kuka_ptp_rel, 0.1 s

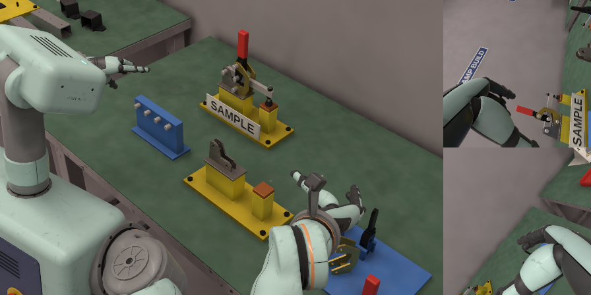R joints -67 54 111 135 140 -60 120, 261 -409 436, 73 67 -15, 56 -71 -42, 81, tips 13 -10 103, 18 89 104, 3 90 105. L joints 32 63 -5 129 72 -53 6, 515 200 256, 70 -16 -69, -37 75 -55, 61, tips 13 11 103, 13 -89 104, 5 -36 63. Torso joints 217. Base. Camera -344 -616 1034, 64 41 -65, 55 -84 1

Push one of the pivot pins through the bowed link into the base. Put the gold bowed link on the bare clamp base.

R: PTP_REL {A1 0.02, A2 -0.02, A3 -0.06, A4 0.04, A5 -0.03, A6 0.02, A7 -0.01}
L: PTP_REL {A1 -0.71, A2 0.04, A3 -0.21, A4 -1.00, A5 1.13, A6 -0.67, A7 -11.57}
L: GRIP(61.2)
